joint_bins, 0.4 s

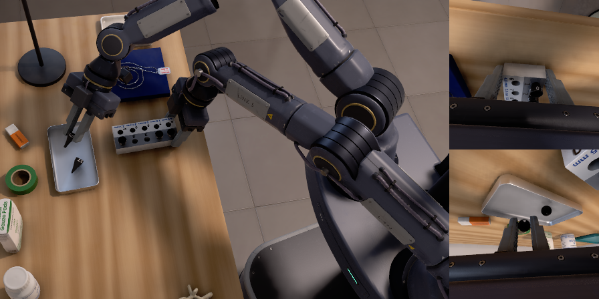R joints 56 49 38 74 -7 35 -69, 608 -437 888, 58 34 -74, -51 86 0, 17. L joints -64 95 1 26 -29 68 65, 396 -391 861, 34 -5 -94, 15 99 0, 60. Torso joints 515. Camera 665 220 1941, -28 -42 -86, -91 39 11

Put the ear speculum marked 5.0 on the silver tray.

128 134 125 129 126 121 127 29 128 128 128 128 128 128 128 124 128
